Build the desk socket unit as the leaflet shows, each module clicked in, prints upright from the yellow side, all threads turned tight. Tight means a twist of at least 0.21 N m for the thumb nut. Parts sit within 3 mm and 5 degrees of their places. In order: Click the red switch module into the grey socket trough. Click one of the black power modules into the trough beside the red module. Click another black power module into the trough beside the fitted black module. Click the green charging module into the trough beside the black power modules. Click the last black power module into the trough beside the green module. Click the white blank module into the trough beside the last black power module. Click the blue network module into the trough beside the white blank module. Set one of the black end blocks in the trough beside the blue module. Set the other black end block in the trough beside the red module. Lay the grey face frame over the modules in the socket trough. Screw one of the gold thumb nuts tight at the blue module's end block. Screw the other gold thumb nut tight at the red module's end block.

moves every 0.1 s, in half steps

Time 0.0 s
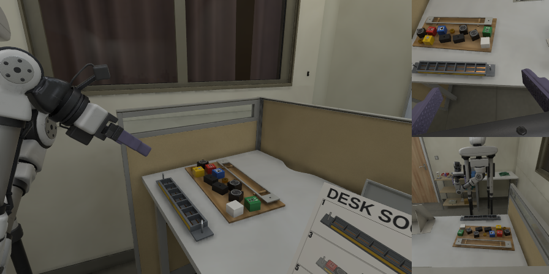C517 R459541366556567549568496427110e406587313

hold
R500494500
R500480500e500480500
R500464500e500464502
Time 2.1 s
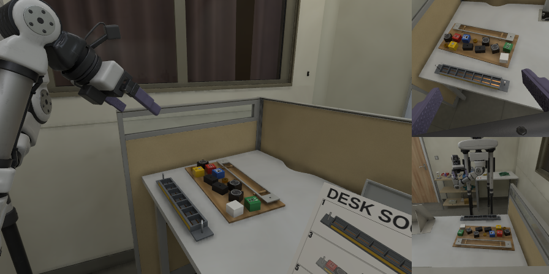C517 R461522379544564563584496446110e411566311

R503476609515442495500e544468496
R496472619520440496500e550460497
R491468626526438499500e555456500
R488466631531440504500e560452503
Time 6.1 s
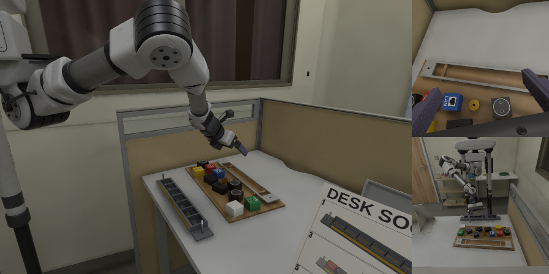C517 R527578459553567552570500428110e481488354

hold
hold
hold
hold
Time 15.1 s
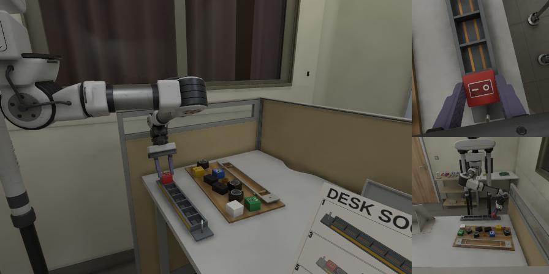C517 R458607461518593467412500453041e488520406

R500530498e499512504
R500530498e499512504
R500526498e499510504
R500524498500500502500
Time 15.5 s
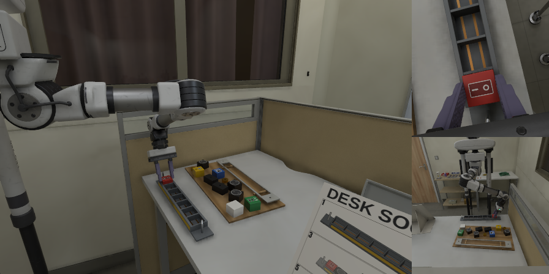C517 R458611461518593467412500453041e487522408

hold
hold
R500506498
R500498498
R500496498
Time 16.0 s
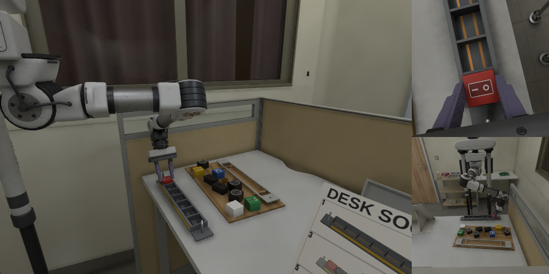C517 R458611461518593467412500453041e488522407

hold
hold
R500500498500500500513
R500506498
hold
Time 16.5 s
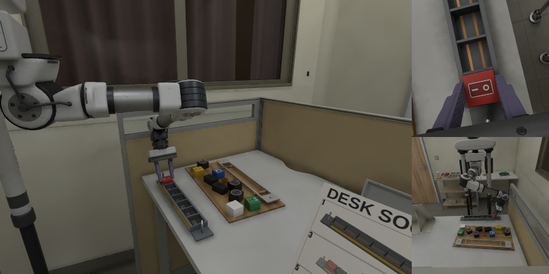C517 R458611461518593468412500453041e488522407

hold
R500504500
hold
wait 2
R500490500
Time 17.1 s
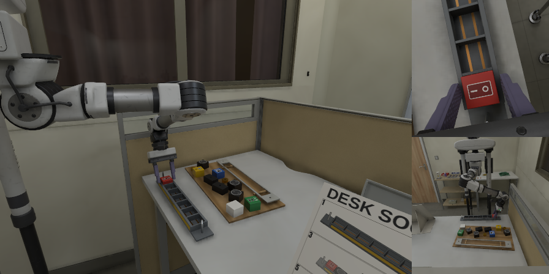C517 R458612460518593467412500453054e488522407

R500480500500498500500
R506470501500496500500
R514470499502490500500
R528480497504482499500
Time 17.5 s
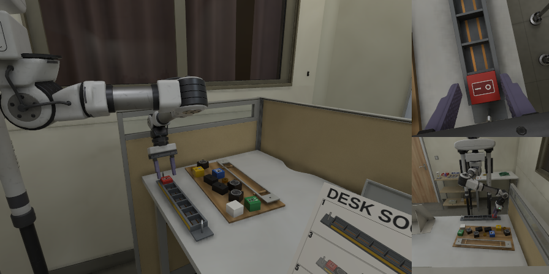C517 R459607460519593469414500450054e488519405

R538492495508472499500e508476466
R546500495508466499500e507476464
R550500495508464499500e507480460
R552500494507464497500e506480458
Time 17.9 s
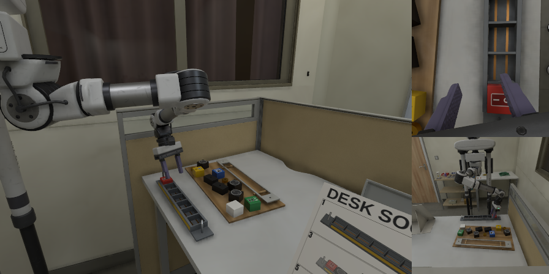C517 R468606459526594479427504432054e490514398

R552502494507464497500e506480456
R552500494507462495500
R552500494507462493500
R550500495504462491500
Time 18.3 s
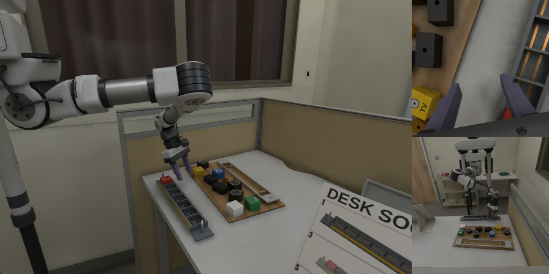C517 R479606458534594491449510415054e491510389

R550498497504464491500
R550498497504464491500
R552498494504464489500
R552500494504464489500e496478466
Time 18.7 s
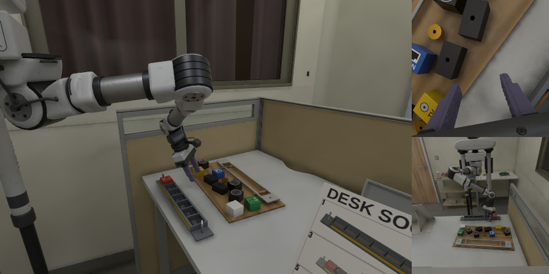C517 R490606457541591504474515405054e490507381

R550500495502464487500
R550498495501464485500
R550498495501464485500
R552498494503466483500
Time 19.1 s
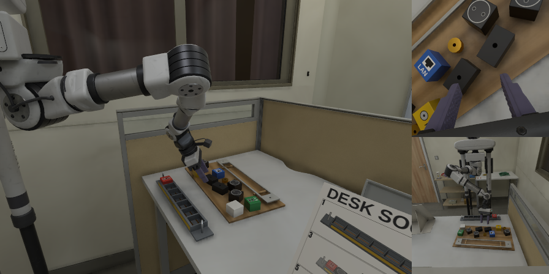C517 R501605456547587516502517402054e489503374

R552498494501466484500
R550498495501466482500
R550498495501466482500
R549496493500468480500e496514458
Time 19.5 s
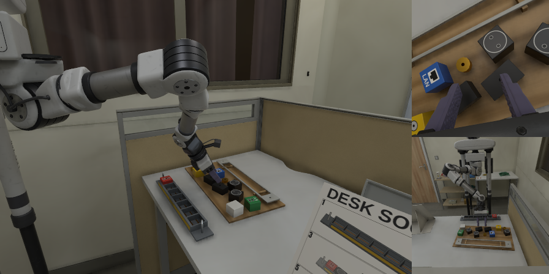C517 R512605455552580529528516405054e488501368

R550496495500468480500e496522456
R550498495500470478500e496518460
R550498495498470478500e496512470
R546496495498472478500e496510476
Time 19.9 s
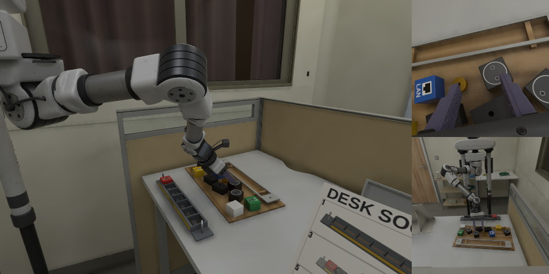C517 R523604454556572540551508414054e488505360

R542498494498476480500
R529498494499482484500
R520498496500488490500
hold
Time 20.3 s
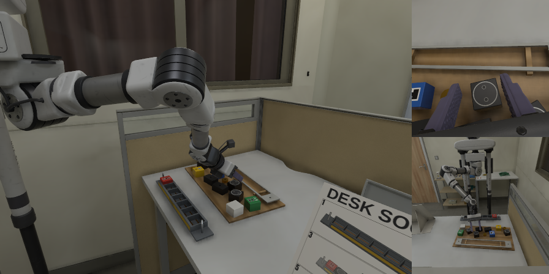C517 R529604453558566547563500422054e487507357

hold
hold
hold
R500510502
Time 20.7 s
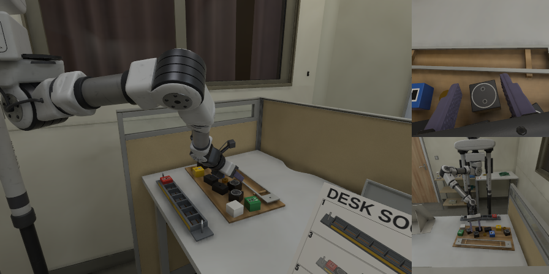C517 R530604453558566548563500422054e487507356

R500520502
R500528500
R500526500
R500520500
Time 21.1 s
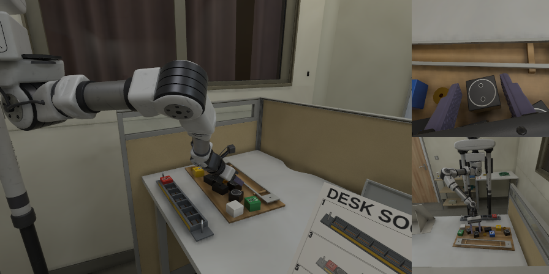C517 R530609453558566548563500422054e488512357

R500512500
R498506500
hold
hold
R500500500500500498479
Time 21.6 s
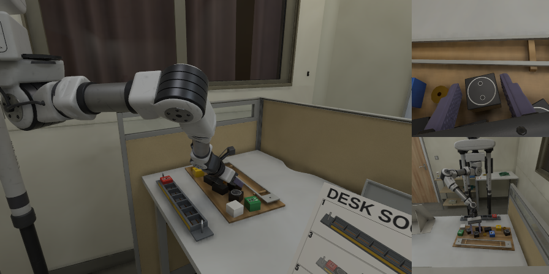C517 R529610453558566548563500422054e488513357

hold
hold
hold
hold
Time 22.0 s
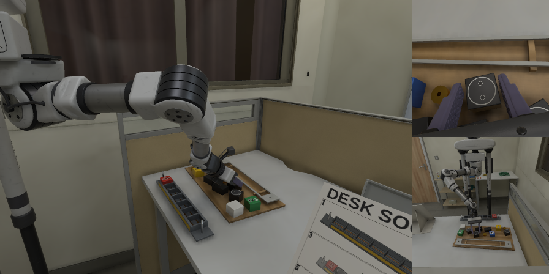C517 R529610453559565548563500422042e488514357

hold
hold
hold
R500488500500500500490
R500474500
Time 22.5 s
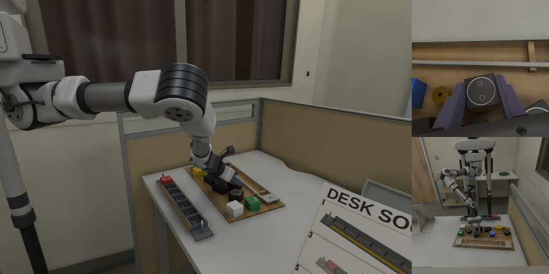C517 R529610453559565548563500422041e488513357

R494456499500496500500
R484448501500490500500
R470456502500482502500
R456472502500474500500
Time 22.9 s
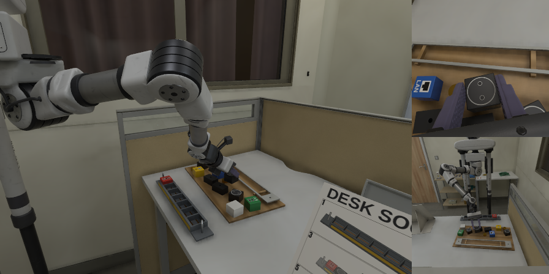C517 R525600453554566553570500429041e486503355

R446488504500466500500
R442496503500464500500
R440500503500464500500
R437500502500464500500
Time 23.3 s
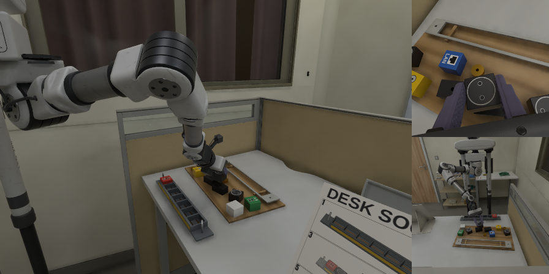C517 R512599454539566565586499449041e483501349

R437500502502462502500
R437500502502462502500
R437498502500462502500
R437498500500464500500
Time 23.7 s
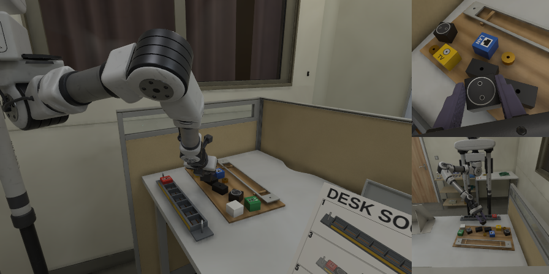C517 R499599454520566573597500474041e481501344

R437500500500464500500
R437500500500462500500
R439500499500462502500
R438500497500464502500
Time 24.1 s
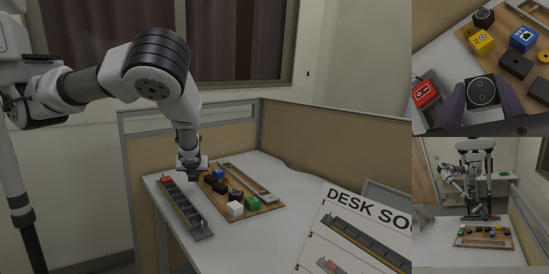C517 R486599454499566575600500501041e480501342

R436500498500464500500
R436498498500462500500
R436498498500462500500
R438500495500464502500
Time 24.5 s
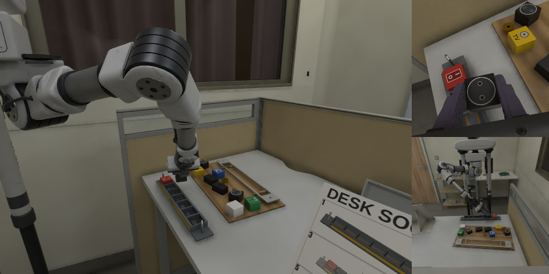C517 R472599453480566572596500528041e481501343

R442500497502466502500
R448500496502468500500
R463500497500476500500
R475500499498486500500
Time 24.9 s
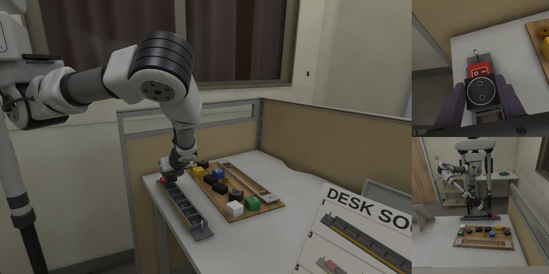C517 R463599453465565567589500546041e482502345

R488502500
R496504501500498500500
R502504500
hold
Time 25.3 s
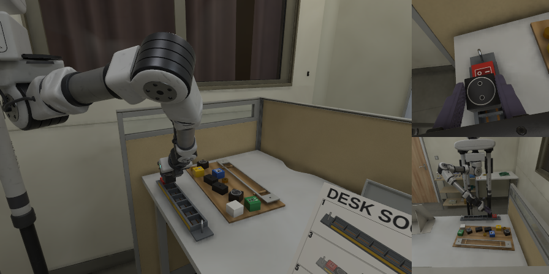C517 R462600453464566566588500548041e482502346

hold
hold
R502512502
R502524502500502500500
R502526502
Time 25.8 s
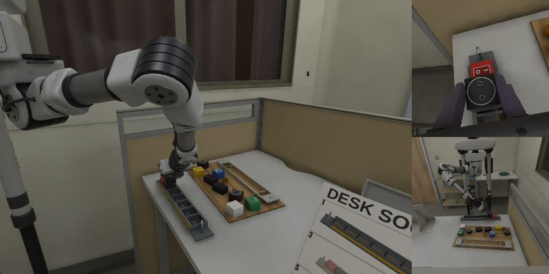C517 R462602453464566567588500547041e483504346

R500522502
R500522500
R498526500
R500528500
